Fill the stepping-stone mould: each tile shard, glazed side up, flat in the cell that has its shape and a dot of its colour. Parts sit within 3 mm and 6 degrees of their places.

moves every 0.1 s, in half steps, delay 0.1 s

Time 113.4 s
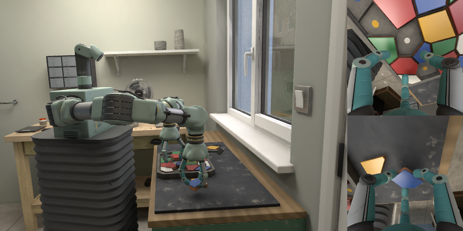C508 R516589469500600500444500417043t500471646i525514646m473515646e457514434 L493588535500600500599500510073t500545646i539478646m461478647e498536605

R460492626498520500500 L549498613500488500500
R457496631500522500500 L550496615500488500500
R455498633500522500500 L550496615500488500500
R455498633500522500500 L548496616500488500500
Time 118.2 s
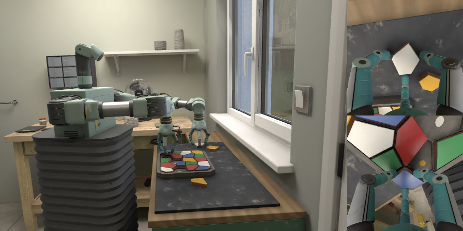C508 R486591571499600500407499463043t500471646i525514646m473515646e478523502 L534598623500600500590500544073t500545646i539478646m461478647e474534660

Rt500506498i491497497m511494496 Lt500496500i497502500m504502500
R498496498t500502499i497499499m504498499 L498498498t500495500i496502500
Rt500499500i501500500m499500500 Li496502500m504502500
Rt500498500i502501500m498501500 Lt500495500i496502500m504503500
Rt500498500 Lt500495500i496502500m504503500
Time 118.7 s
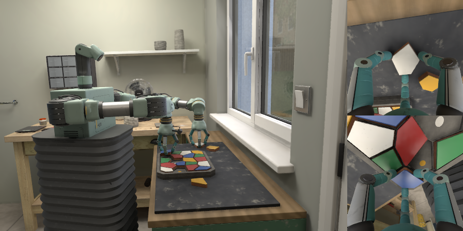C508 R486591571499600500407499463046t500470646i526515646m471516647e478523502 L534598623500600500590500544065t500540646i535479646m465480647e474534660

Lt500501500i496503500m501500500
Rt500499500i502501500m501500500 Lt500498500i498502500m503502500
Rt500499500i502501500 Lt500494499i493505498m509505498
R498492498t500496500i503502500m499501500 L498492498t500488498i488507497m514508496
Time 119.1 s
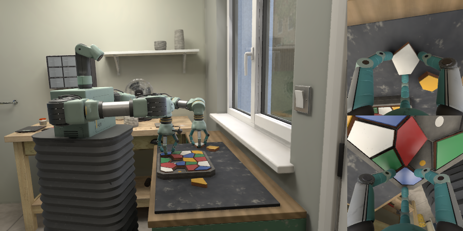C508 R486591571499600500407499463049t500468646i528516646m471516646e478523502 L534598623500600500590500544062t500539647i534481647m466480647e474534660

R497484496m498501500 L497486496t500488497i486508496m515509495
R500478490500504498500 L495470495500502500500i486507496
R506478477500508498500i501501500 L492452489500504500500m513509496
R515484455500512500500 L486440474500508500500
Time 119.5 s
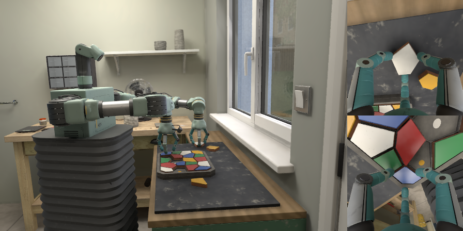C508 R487589570500600500407500464054t500465646i530517646m470517646e478522501 L534596623500600500590500544060t500538647i533481646m467481646e474533660

R527490429500514500500 L478438451500512500500
R539494406500514500500 L467450424500518500500
R546496389500514500500 L457470400500520500500
R549498380500516500500 L448486383500520500500
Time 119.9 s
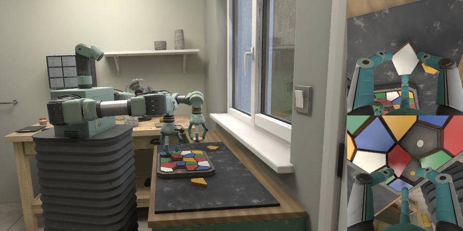C508 R492588558500600500404500472055t500464646i531518646m469517646e478520492 L530587614500600500593500537060t500538647i533481646m467481646e475529659

R551498378500516500500 L442494374500520500500
R551498378500516500500 L440496370500520500500
R551496378500516500500 L439496368500520500500
R550496376500516500500 L441498368500520500500
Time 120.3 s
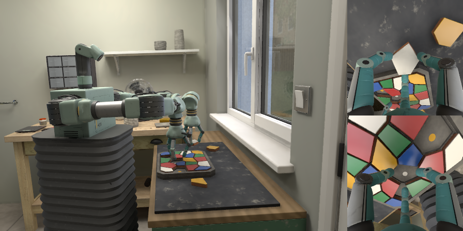C508 R500588538500600500402500480055t500464646i531518646m469517646e477519474 L521586593500600500597499526060t500538647i533481646m467481646e481530653

R550496376500516500500 L441498368500520500500
R550498376500516500500 L441498368500520502500
R551498378500516498500 L439496368500520502500
R551500380500516498500 L440496370500520500500
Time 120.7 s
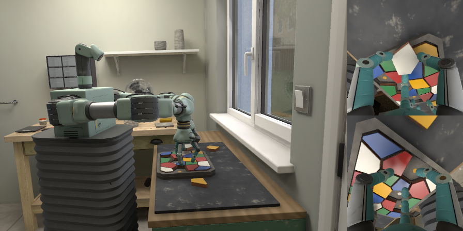C508 R509587517499600500401499490055t500464646i531518646m469517646e472519460 L511586571500600501599500514060t500538647i533481646m467481646e489532640

R549504382500516498500 L442496374498520500500
R543510391500516500500 L448498385498520500500
R537518407500516500500 L455500400498520500500
R529522428500514500500 L465506423500520500500
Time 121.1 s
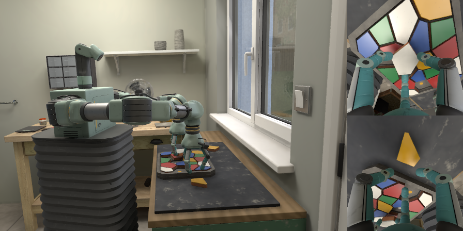C508 R517589498500600500400500499055t500464646i531518646m469517646e468519449 L502586551500600500600500503060t500538647i533481646m467481646e496533622

R520524450498512500500 L473512446500518500500
R511518470498508498500 L483512468500512500500
R504510485498506498500 L489508486
hold
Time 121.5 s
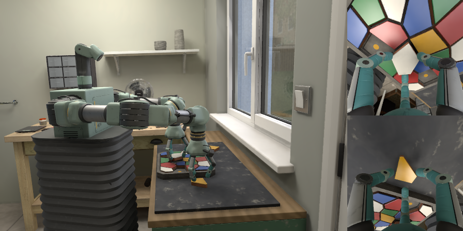C508 R521593489500600500400500506055t500464646i531518646m469517646e466521446 L498588541500600501600500493060t500538647i533481646m467481646e498534611

L498498500
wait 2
Li486507496m513510496
R498496502
R499496504
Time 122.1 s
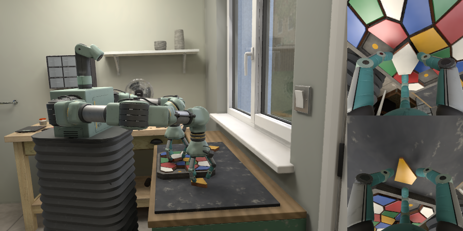C508 R521593489500600500400500507055t500464646i531518646m469517646e466522446 L498589541500600500600500493060t500538647i533481646m467481646e498534611

L498498502
R497496505
hold
hold
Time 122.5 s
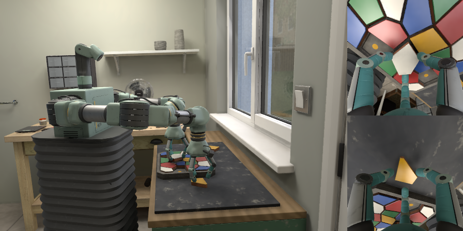C508 R521593489500600500400500507055t500464646i531518646m469517646e466522446 L498589541500600500600500493060t500538647i533481646m467481646e498534611

L498496500
hold
R498502500 L498500500
R498512500 L498504500
R498520500 L498510500
R498522500 L498510500
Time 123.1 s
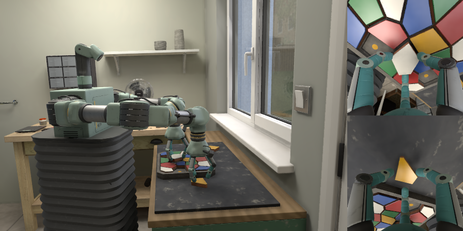C508 R521594489500600500400500507055t500464646i531518646m469517646e466522446 L498589541500600500600500493060t500538647i533481646m467481646e498535611

R498516500 L498508500
R498508500 L498504500
hold
hold
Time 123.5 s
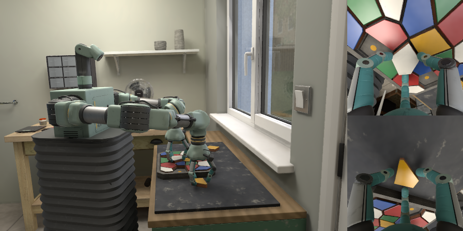C508 R521597489500600500400500507055t500464646i531518646m469517646e466524446 L498591541500600500600500493060t500538647i533481646m467481646e498536611

hold
Rt500503500i497498500m503498500 Lt500491498i490506498m510507498
R498500500t500504500i496498500m504498500 L498496500t500497499i497502499m503502499
Ri496498500 Lt500501500i501500500m499500500
Rt500504500i496498500m504498500 Lt500502500i502499500m498499500
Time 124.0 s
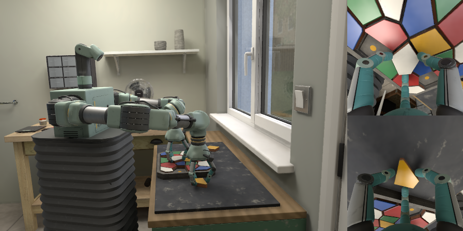C508 R521597489500600500400500507049t500467646i528516646m472516646e466524446 L498591541500600500600500493061t500539647i533481646m466481647e498536611

Rt500504500i496498500m504498500 Lt500503500i503498500m497499500
Ri496498500m504498500
Rt500501500i498499499m502499499 Lt500502500m498499500
Rt500505498i492495497m507496497 Lm499499500
R496494501t500509497i487493495m513493495 L498492500
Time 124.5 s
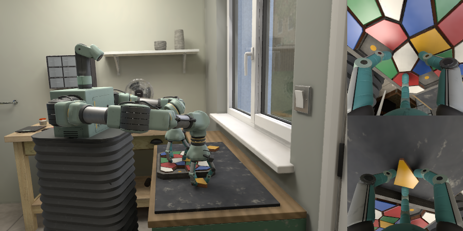C508 R521598489500600500400500507044t500470646i526515647m474515647e466524447 L498591541500600500600500493068t500542647i536479646m463480647e498536611

R496486501t500510496i486492494m514492494 L498484502
R494470503m513493495 L503478508500504500500
R493452509t500509497 L511478518500512500500
R488442522500498500500 L526482534500518500500
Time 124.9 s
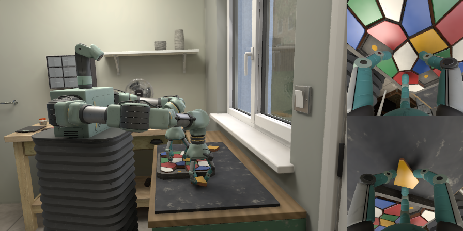C508 R521595489500600500400500507041t500471646i525514646m475514646e466524446 L498589542500600500600500492068t500542647i536479646m463479647e498535611

R478442540 L541488554500522500500
R466454562500496500500 L557494572500524500500
R455472583 L569496586500526500500
R447486598500496500500e518508537 L576498593500526500500
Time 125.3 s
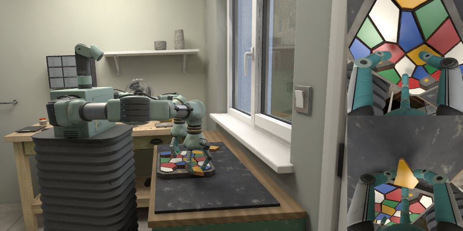C508 R517587496500600500400500505041t500471646i525514646m475514646e467518447 L506587551500600500598500479068t500542647i536479646m463479647e497531618

R443494607e522510547 L577498595500526500500
R441498607500496502500e526516557 L577498595500526498500
R441496609e524508561 L577496595500526498500
R439496610 L577496595500526498500
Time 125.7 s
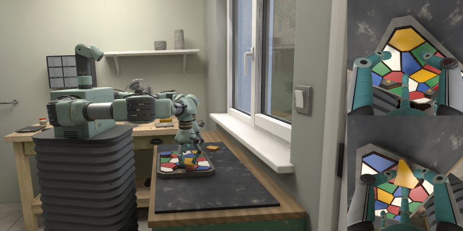C508 R509586514500600499400500503041t500471646i525514646m475514646e470519454 L520588566500600500593500464068t500542647i536479646m463479647e493528630

R439498610502498500500 L576496593500526500500
R439498610502496500500 L578496592500528500500
R441498609 L578496592500528500500
R441498607500496500500 L576498591500526498500
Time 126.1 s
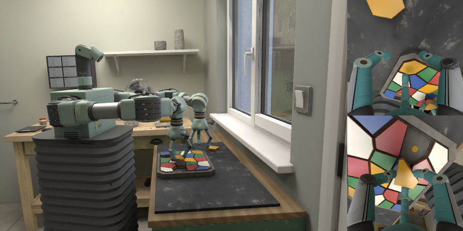C508 R499586533500600500400500502041t500471646i525514646m475514646e474520466 L533588582499600500587500450068t500542647i536479646m463479647e490525637

R442496603 L574502589502526498500
R447498594500496500500 L566510582502526498500
R453498581 L558516569502526498500
R464504563m513495495 L543520554500524498500
